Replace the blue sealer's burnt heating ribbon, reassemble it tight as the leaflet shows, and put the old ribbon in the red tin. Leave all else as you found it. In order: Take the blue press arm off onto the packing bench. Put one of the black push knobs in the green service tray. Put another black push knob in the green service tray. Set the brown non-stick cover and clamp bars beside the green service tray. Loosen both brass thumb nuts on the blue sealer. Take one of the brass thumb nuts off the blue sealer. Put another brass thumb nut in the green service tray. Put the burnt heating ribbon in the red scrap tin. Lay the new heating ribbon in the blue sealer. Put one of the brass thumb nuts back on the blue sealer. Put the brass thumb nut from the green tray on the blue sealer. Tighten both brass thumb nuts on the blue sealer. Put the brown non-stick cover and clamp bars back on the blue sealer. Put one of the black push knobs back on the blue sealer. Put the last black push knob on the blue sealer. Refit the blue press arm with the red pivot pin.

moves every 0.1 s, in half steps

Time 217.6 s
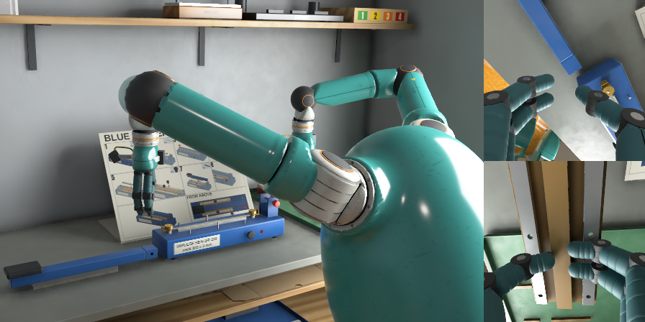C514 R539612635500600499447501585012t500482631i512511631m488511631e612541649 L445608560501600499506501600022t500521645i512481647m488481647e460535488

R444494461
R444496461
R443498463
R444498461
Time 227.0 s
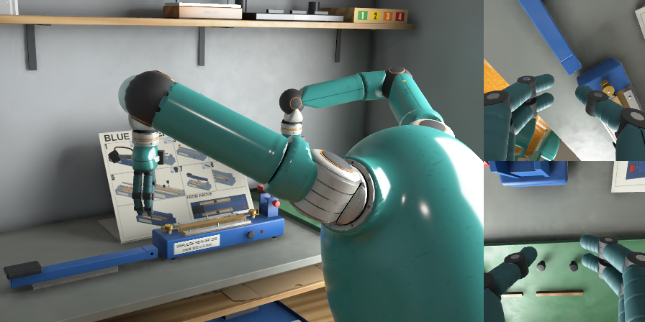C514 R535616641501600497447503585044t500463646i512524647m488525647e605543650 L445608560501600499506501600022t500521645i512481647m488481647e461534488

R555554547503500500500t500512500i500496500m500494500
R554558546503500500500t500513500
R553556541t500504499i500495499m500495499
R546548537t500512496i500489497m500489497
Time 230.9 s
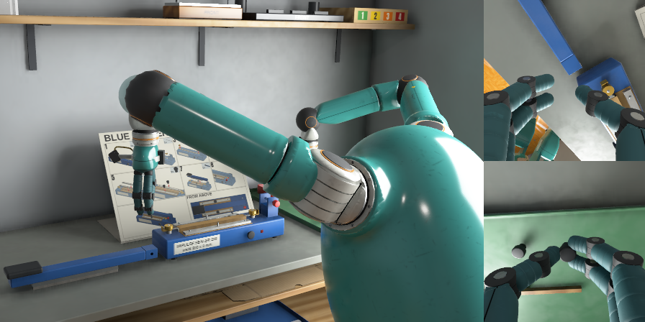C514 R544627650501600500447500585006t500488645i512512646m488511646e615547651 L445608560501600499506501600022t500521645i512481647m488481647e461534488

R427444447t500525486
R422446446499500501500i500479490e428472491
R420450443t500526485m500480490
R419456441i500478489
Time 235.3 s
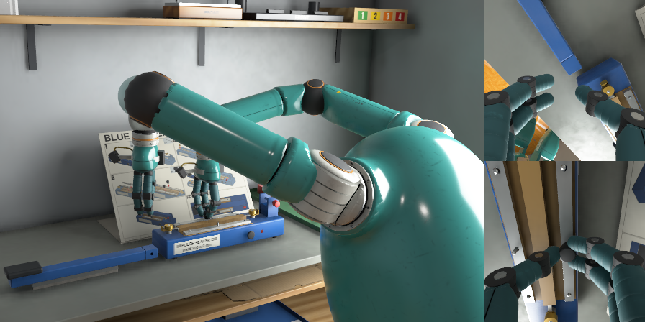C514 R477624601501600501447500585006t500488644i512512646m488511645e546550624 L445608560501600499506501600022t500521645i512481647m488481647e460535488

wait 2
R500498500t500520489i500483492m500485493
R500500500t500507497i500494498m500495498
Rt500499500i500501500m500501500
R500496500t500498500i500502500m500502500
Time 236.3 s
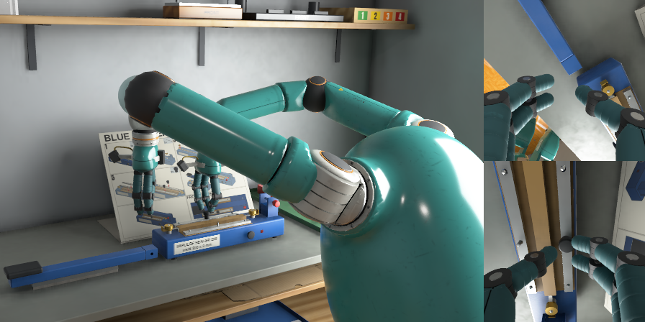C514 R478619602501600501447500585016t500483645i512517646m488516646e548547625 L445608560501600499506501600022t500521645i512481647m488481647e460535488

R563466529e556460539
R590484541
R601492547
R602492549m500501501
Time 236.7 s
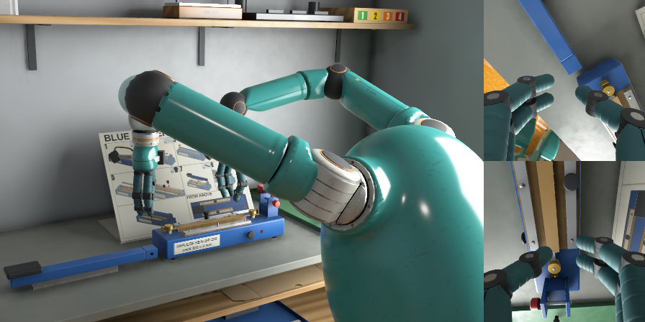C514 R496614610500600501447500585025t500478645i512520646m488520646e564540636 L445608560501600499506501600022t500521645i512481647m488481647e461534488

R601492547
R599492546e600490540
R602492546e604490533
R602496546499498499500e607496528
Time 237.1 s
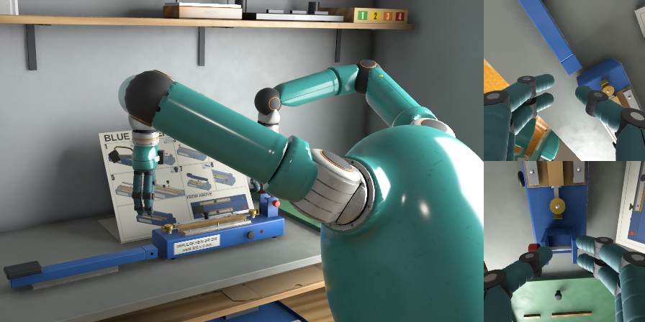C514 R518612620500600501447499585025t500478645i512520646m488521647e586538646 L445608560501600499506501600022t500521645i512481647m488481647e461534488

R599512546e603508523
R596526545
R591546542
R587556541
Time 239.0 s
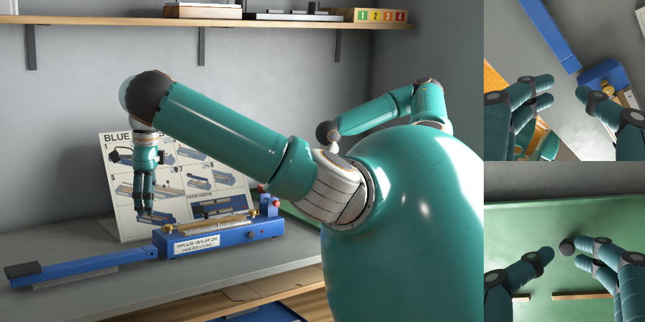C514 R559637639501600500447500585020t500481644i512518646m488518646e626550650 L445608560501600499506501600022t500521645i512481647m488481647e461534488

R500516500t500498501i500501501m500502501
Rt500498501
hold
hold
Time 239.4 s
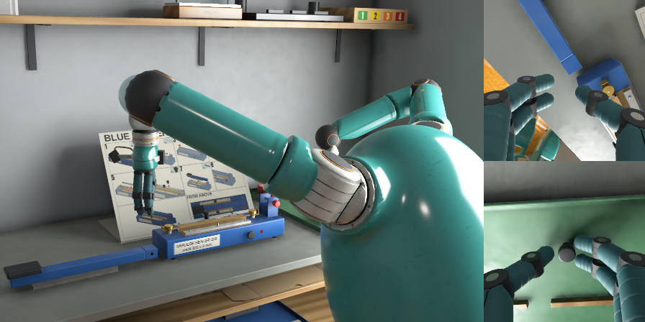C514 R559639639501600500447500585022t500480645i512519647m488519646e626550650 L445608560501600499506501600022t500521645i512481647m488481647e461534488

Rt500505500i500495500m500495500
Rt500505500m500495500
Rt500505500i500495500m500495500
Rt500505500i500495500m500495500
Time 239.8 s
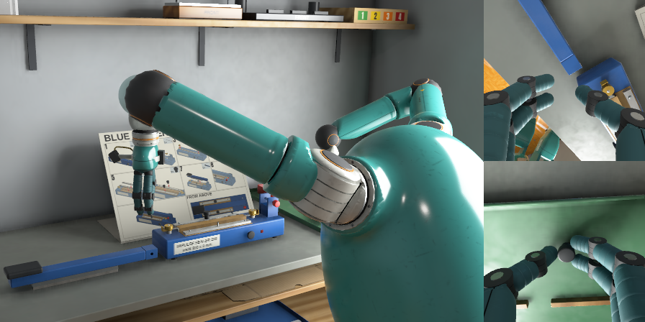C514 R559639639501600500447500585013t500484645i512515647m488515647e626550650 L445608560501600499506501600022t500521645i512481647m488481647e461534488

Rt500505500i500495500m500495500
Rt500499500i500494500m500495500
Rt500510495i500492496m500492496
Rt500522489i500484492m500484492
Rt500531482i500479488m500479489
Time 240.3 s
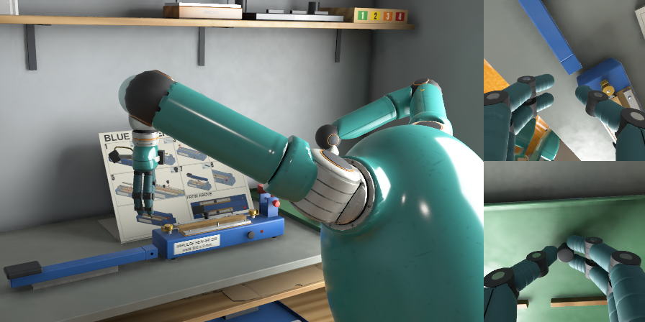C514 R559639639501600500447500585008t500486645i512511646m488511646e626550650 L445608560501600499506501600022t500521645i512481647m488481647e461534488

Rt500529483
Rm500479490
Rt500527484i500479489
Rm500478489
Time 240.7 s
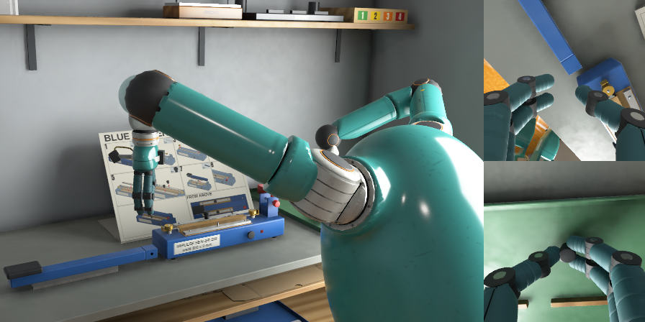C514 R559639639501600500447500585006t500488644i512511646m488512646e626550650 L445608560501600499506501600022t500521645i512481647m488481647e461534488

hold
hold
R500486500
R496468498
R481450488e492482497
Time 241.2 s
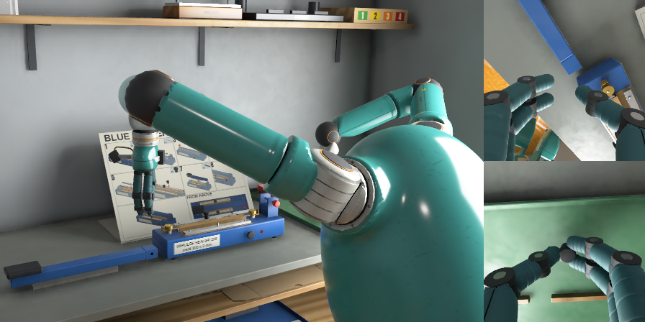C514 R559635639500600500447500585006t500488644i512511646m488512646e627549650 L445608560501600499506501600022t500521645i512481647m488481647e461534488

R462438475e470474500
R443436463e446472502
R429440453499500499500e426474504
R424442450e418472501
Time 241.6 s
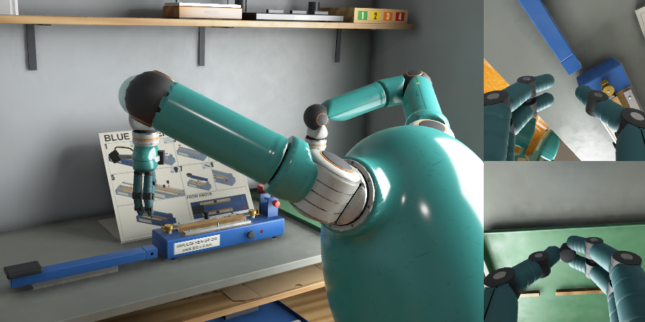C514 R547622631501600500447501585006t500488644i512511646m488512646e616544650 L445608560501600499506501600022t500521645i512481647m488481647e460535488

R421440450499500501500e418466492
R421448447
R420458443
R413472441
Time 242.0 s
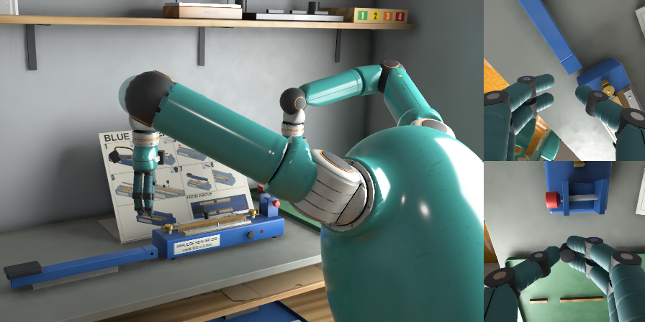C514 R530610619501600499447501585006t500488644i512511646m488512646e597538648 L445608560501600499506501600022t500521645i512481647m488481647e460535488

R412490439
R410502438e396492464
R410506438499500501500e403496460
R410508438e406506458
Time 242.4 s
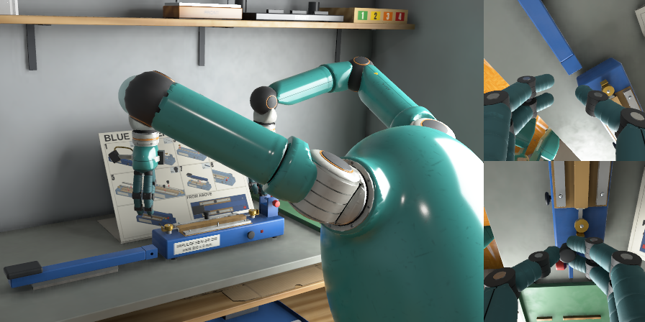C514 R510610606501600499447502585006t500488644i512511646m488512646e574536640 L445608560501600499506501600022t500521645i512481647m488481647e461535488

R410512438499500501500e408512451
R412514439e411518445
R416514441e419516441
R435524454
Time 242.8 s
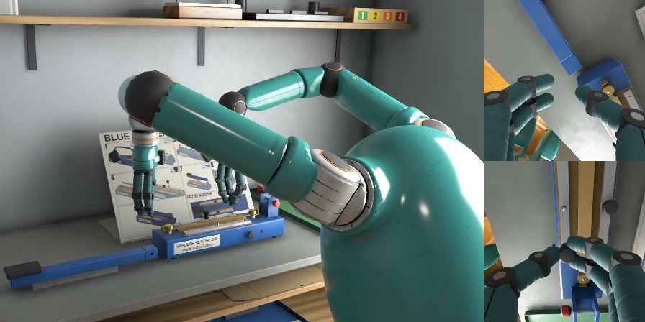C514 R491612593501600498447502585006t500488644i512511646m488512646e555539628 L445607560501600499506501600022t500521645i512481647m488481647e461534488

R458540468
R480534486499500501500
R495524497
R500512500
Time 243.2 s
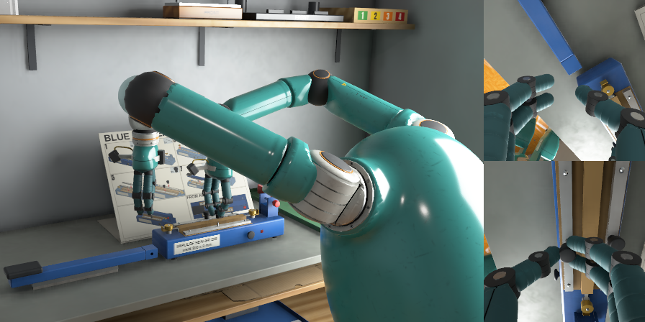C514 R485619589501600498447503585006t500488644i512511646m488512646e548544624 L445607560501600499506501600022t500521645i512481647m488481647e460535488

hold
hold
hold
hold
R500504503505500503500
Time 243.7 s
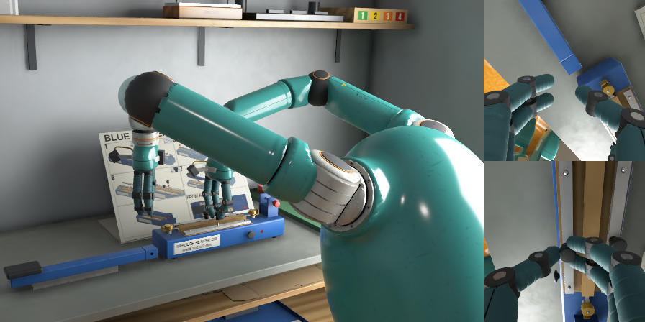C514 R485620588501600498447503585006t500488644i512511646m488512646e548544624 L445608560501600499506501600022t500521645i512481647m488481647e460535488

R498508504508500503500
R500508503505500503500
R500508500
R500512500
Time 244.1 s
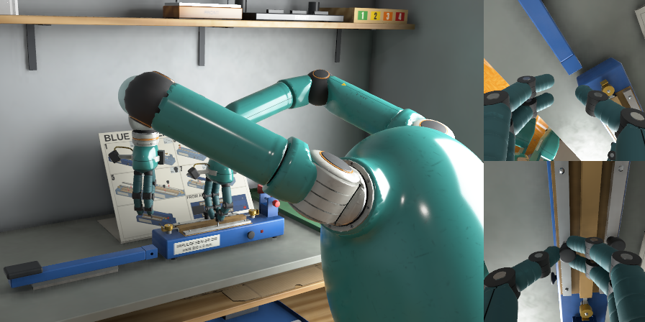C514 R485621589499600502447498585006t500488644i512511646m488512646e548544624 L445608560501600499506501600022t500521645i512481647m488481647e460535488

R500514500t500526485
hold
hold
hold
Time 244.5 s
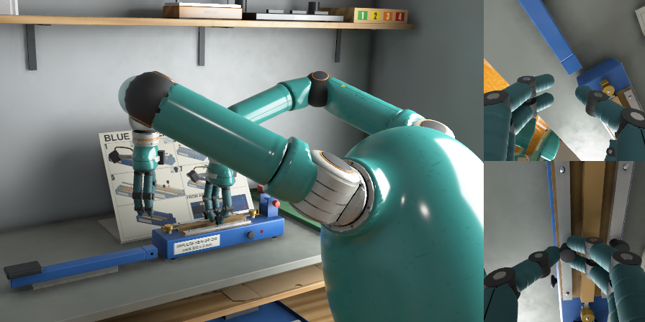C514 R485623589499600501447498585006t500488644i512511646m488512646e548545624 L445608560501600499506501600022t500521645i512481647m488481647e460535488

R500500500
R500502500
R500508500
R500512500
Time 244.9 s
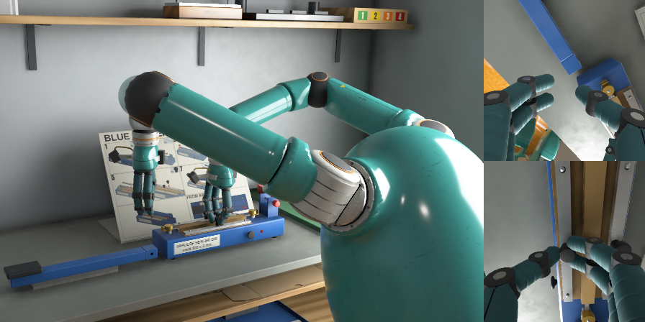C514 R485624589499600502447498585006t500488644i512511646m488512646e548545624 L445608560501600499506501600022t500521645i512481647m488481647e460535488

R499514501
R500520503
hold
hold
hold
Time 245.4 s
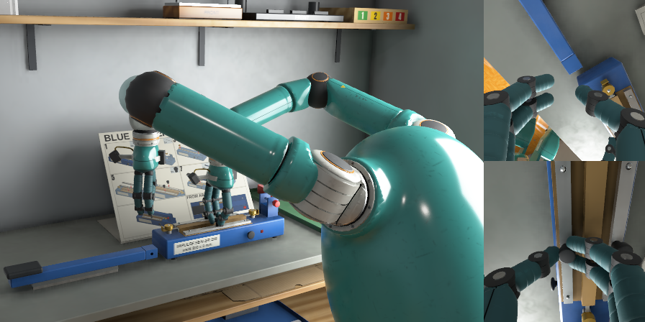C514 R485625589498600502447498585006t500488644i512510645m488511646e548546624 L446608560501600499506501600022t500521645i512481647m488481647e460535488

hold
R500510503
R500504503
R500500503
R500496503
hold
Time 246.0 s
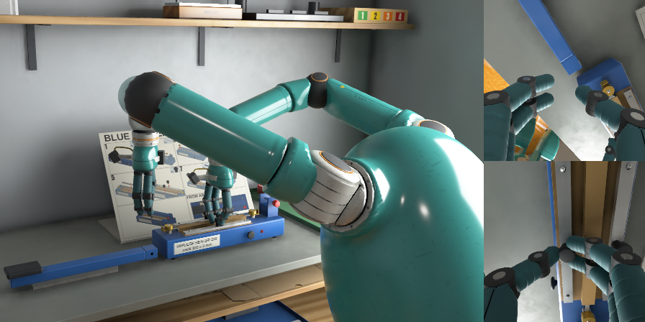C514 R485624589499600502447498585006t500488644i512510646m488511646e548546624 L445608560501600499506501600022t500521645i512481647m488481647e460535488

R499496501
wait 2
R500498503t500515493i500489495m500489495 Lt500508500i500491500m500491500
R500500503t500501500i500499500m500499500 Lt500510500i500489500m500489500
Rt500499500i500501500m500501500 Lt500509500
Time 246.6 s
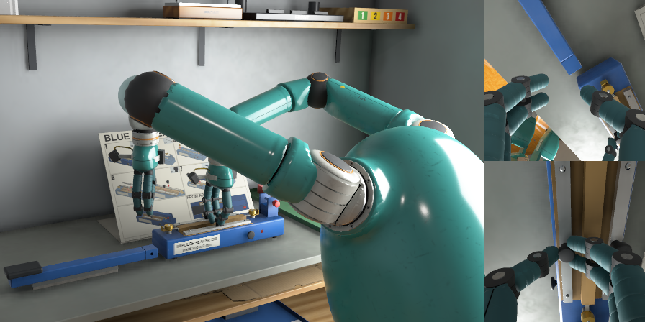C514 R485624589499600502447498585009t500486645i512511646m488512646e548546624 L445607560501600499506501600037t500528645i512474647m488473647e460535488

R500498500t500498500i500503500m500503500
R500488500t500497499i500504499m500504499
R501476501t500494500i500508500m500507500e503482495
R505464503501494499500t500493500i500508500
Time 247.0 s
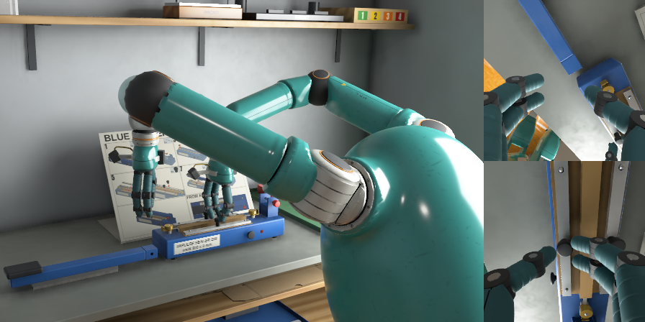C514 R485620589499600502446498584018t500481645i512517646m488517646e548544624 L445607560501600499506501600043t500531645i512470647m488470647e460535488

R514458506501482499500t500496501i500506501m500505501 L499502499500498500500
R529470517499460499500 L484512491500492500500
R544478528499436499500 L466516482500484500500
R557488535500418497500 L452524473500476500500
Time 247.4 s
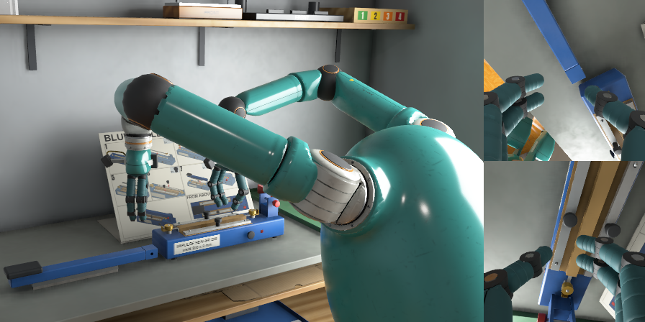C514 R493614594498600501420498559025t500478646i512521646m488520646e555541629 L440610557501600499498501600043t500531645i512470647m488470647e460536487

R566490538500408497500e561500550 L445530468500470500500
R569492538500402497500e569500551 L441532467500468500500
R569492538499400496500e568506547 L440532465501468501500
R568492541499400496500t500499500e571510544 L440532465501468501500
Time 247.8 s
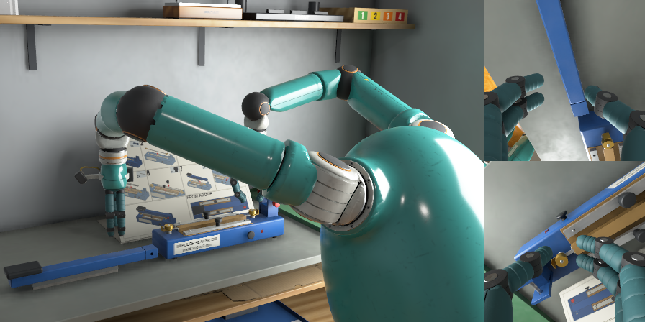C514 R508612602498600500401498490025t500478646i512521647m488520646e569542640 L427617550501600500474500597043t500531645i512470647m488470647e458540484

R568492541499400496500e573510540 L440532465499468501500
R566494538500406497500e570508531 L441532467499470501500
R560494535500412497500 L441532467501470501500
R545492527500432497500 L448528471501474501500
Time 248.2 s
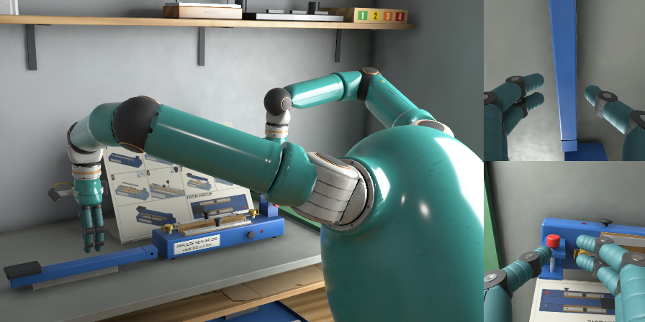C514 R521611610499600499429499430026t500478646i512521647m488520646e584543647 L415624543501600500452500588043t500531645i512470647m488470647e456545483

R532498517500456497500 L459528475499478501500
R515498508500476497500 L474516486499488501500
L490506495500496500500
hold
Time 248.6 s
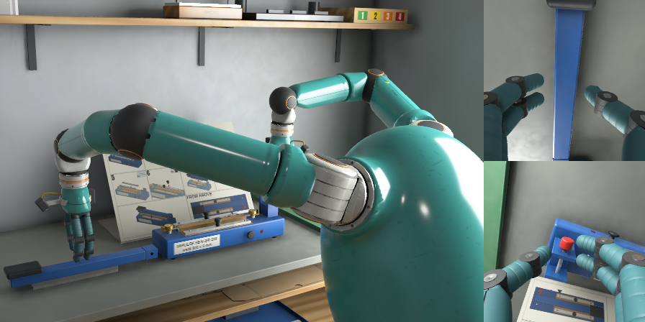C514 R524610611500600499440499420026t500478646i512521647m488520646e589544649 L410627540501600500446501584043t500531645i512470647m488470647e455548484

hold
hold
R500516500500502500500t500502500i500499500m500499500 L503518503t500498500i500502500m500502500
R500532497t500507498i500495499m500495499 L502538506t500493499i500505499m500505499
R500540497499502501500t500503500i500498500m500499500 L502546506t500497500i500502500m500502500
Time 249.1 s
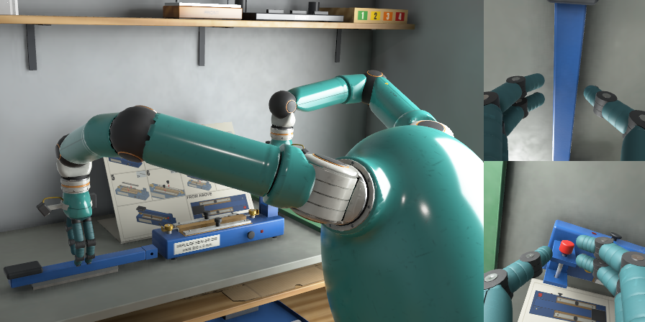C514 R524614611501600499439499420023t500479645i512520646m488519646e588546649 L411631541500600500446501584040t500529645i512472647m488471647e455550485

R500534497t500507498i500494499m500494499 L500538503t500501500
R501520499t500501500i500499500m500499500 L501522501t500503500
Rt500499501i500500501m500500501 Lt500502500i500499500
Ri500502501m500502501 L500500500
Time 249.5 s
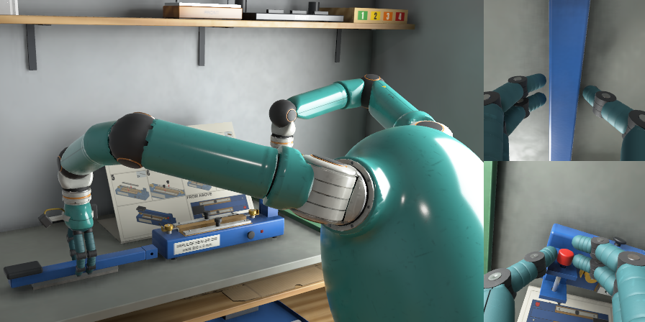C514 R524618611500600498439499421016t500483645i512517646m488517646e587548650 L411636541500600500446501584040t500529645i512473647m488472647e454552485

hold
hold
Rt500504500i500495500m500495500 Lt500496500i500504500m500504500
Rt500506500 Li500505500m500505500
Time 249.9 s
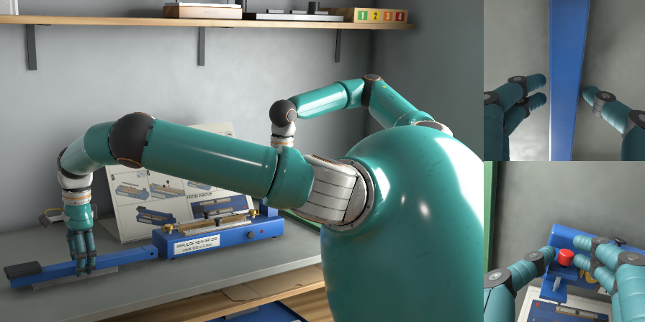C514 R525618611500600498439499421016t500483646i512516647m488517647e588548650 L411636541500600500446501584037t500528645i512473646m488474647e454552485

Ri500494500m500494500 Lt500496500m500505500
Rt500506500i500494500m500500499 Lt500496500i500505500m500505500
Rt500501500i500494500m500500499 Lt500496500i500505500m500505500
Ri500494499 Lt500496500i500505500m500505500
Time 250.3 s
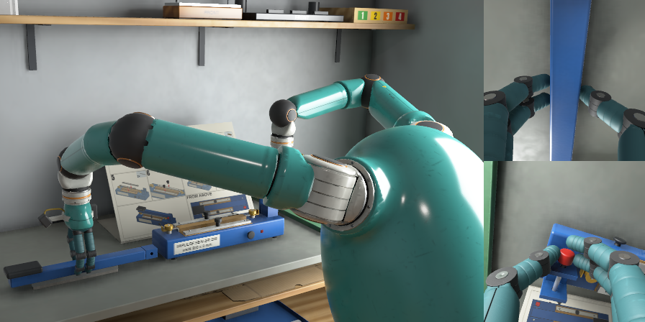C514 R525618611500600498439499421009t500487646i512509647m488517647e588548650 L411636541500600500446501584028t500523645i512478647m488479647e454552485

Ri500494499 Lt500500501i500501500m500501500
Rt500506498i500498499m500496499 Lt500495498i500504498m500504498
Rt500512495i500495497m500492497 Lt500489496i500508497m500509497
Rt500517493i500492496m500488496 Lt500484494i500511496m500511496
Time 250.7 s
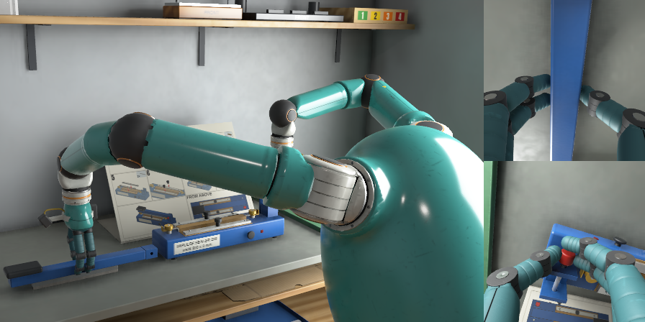C514 R524618611500600498439499421004t500490645i512504645m488517647e588548650 L411636541500600500446501584026t500522645i512479646m488479646e454552485

Rt500515493i500492496m500486495 L500500500t500486495
Rt500513494 Lt500486495i500511497m500512496
Rm500484494
hold
hold
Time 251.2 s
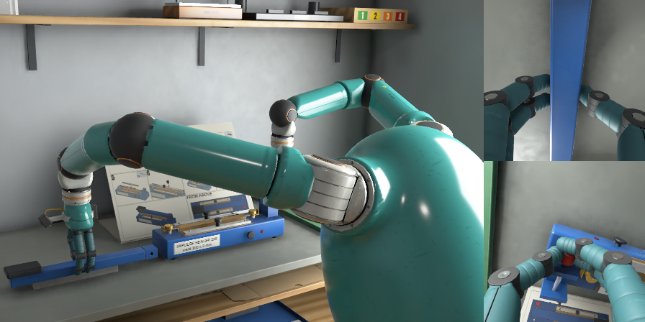C514 R525618611500600498439499421001t500491645i512500643m488517647e588548650 L411636541500600500446501584025t500522645i512480646m488480646e454552485

R505500490 L500482500
R510500481 L501462501e507476496
R513500478 L508436506
R514500477 L518420514
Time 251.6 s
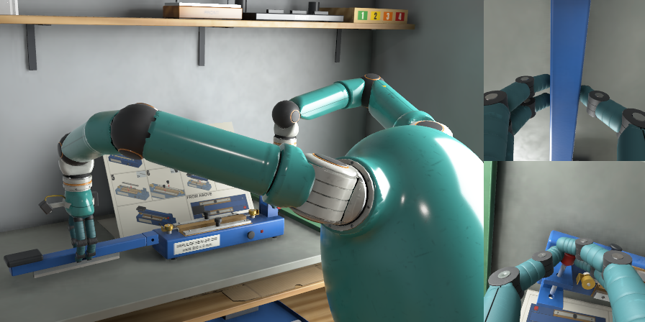C514 R527618607500600498439499421000t500491645i512500643m488517647e587548650 L412626542500600500446500584025t500522645i512480646m488480646e455548485

R513500478e497492497 L534416526
R514500480e496492496 L550424538
R514500480e496492496 L566448551
R512500481 L577472560
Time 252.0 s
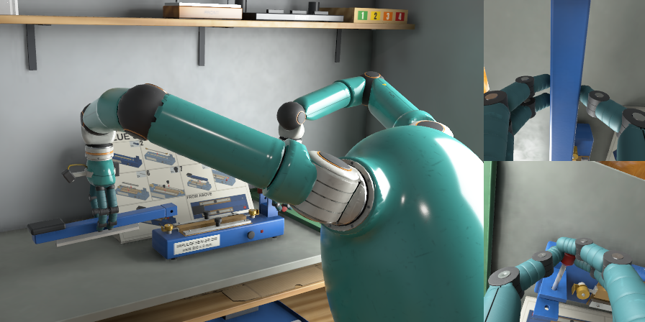C514 R529618603500600498439499421000t500491645i512500643m488517647e587546649 L422614549500600500446500584025t500522645i512480646m488480646e458540486

R506498489 L583482563
L584488565
L584488565e516476545
L583488563
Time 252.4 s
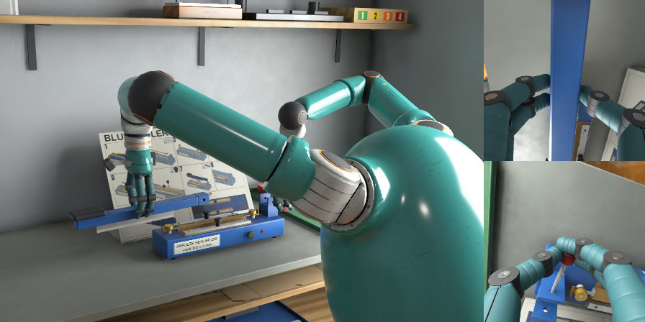C514 R530618602500600498439499421000t500491645i512500643m488517647e587546649 L442610565500600499446500584025t500522645i512480646m488480646e461535494

Rt500511495m500483494 L583488563
L583488563
L583488563
R500500500501500501500 L583488563e529484563
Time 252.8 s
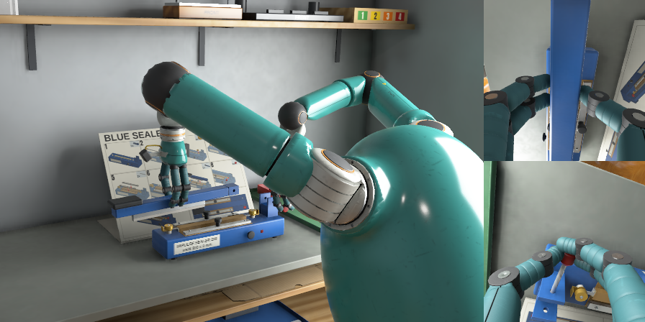C514 R530618602500600498439499421001t500491645i512500643m488517647e587546649 L460608579500600499446501584025t500522645i512480646m488480646e465532505

L583488563499500499500e533486564
L583488563e534490563
L581492562501500499500
L573502555
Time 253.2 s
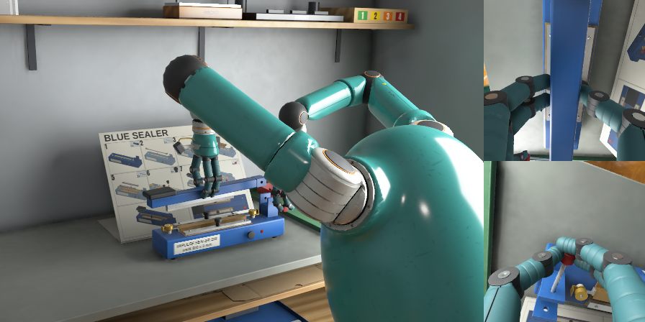C514 R530618602499600499439499421001t500491645i512500643m488517647e587546649 L478607592501600499446501584025t500522645i512480646m488480646e472529518

L547520535
L520532517
L503524503
hold
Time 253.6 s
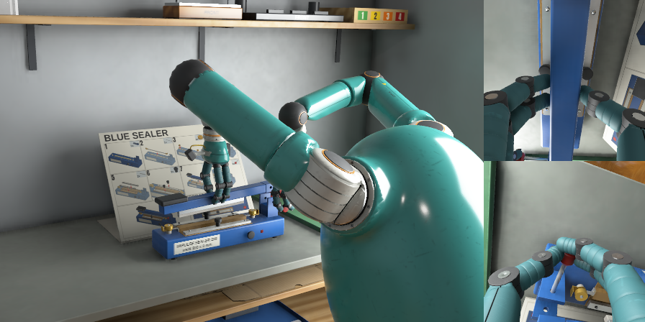C514 R530618602500600499439499421001t500491645i512500643m488517647e587546649 L482612596501600499446501584025t500522645i512480646m488480646e475532524

hold
L501498499
Rm500483493
hold
hold
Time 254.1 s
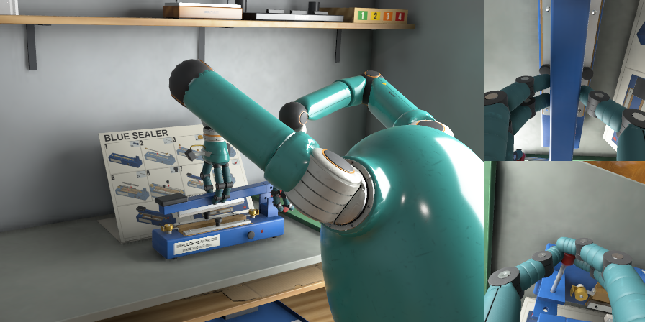C514 R530618602499600499439499421000t500491645i512500643m488517647e587546649 L482612596501600499446501584025t500522645i512480646m488480646e474532524

L501498501508500509500
L504500502517500517500
L507500499522500518500
L507502499522500518500
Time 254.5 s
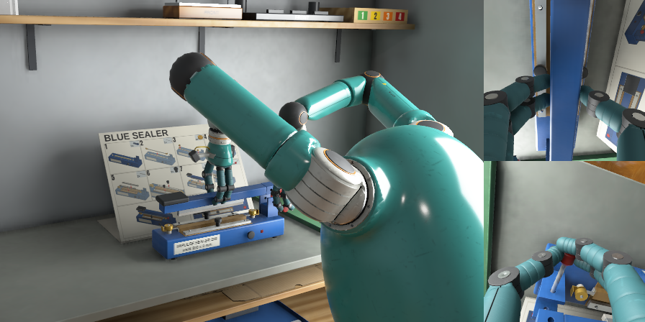C514 R530618602499600499439499421000t500491645i512500643m488517647e587546649 L483612596491599510446487583025t500522645i512480646m488480646e475528521

L506504500517500517500
L503506500512500511500e513478494
L503506497
L504508496499500499500
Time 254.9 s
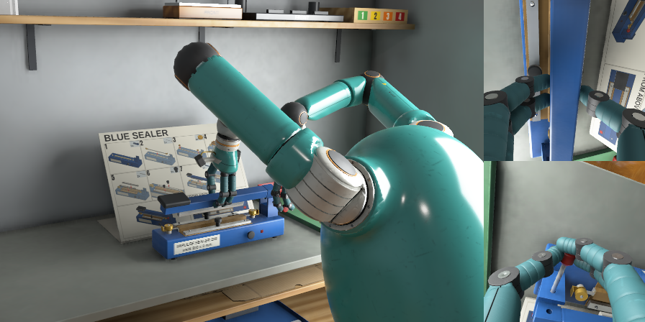C514 R530618602499600499439499421000t500491645i512500643m488517647e587546649 L483614596483597519448475582025t500522645i512480646m488480646e477523519

L500508497492500497500
Rt500510496m500482493 L499508499486500494500
L497508503482500489500
L497510505480500486500
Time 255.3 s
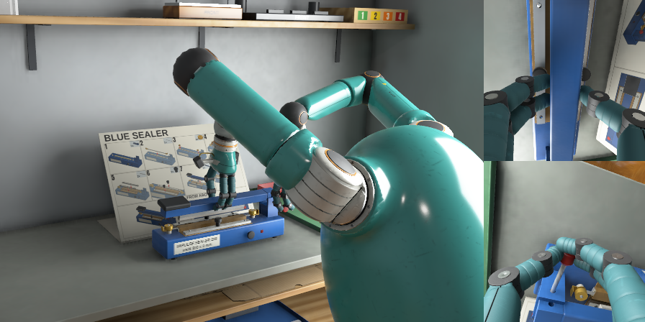C514 R530618602499600499439499421001t500491645i512500643m488517647e587546649 L483616596488599510447485583025t500522645i512480646m488480646e477527522

L497510505481500488500
L497514505484500491500
L498516504
L499516501499500499500
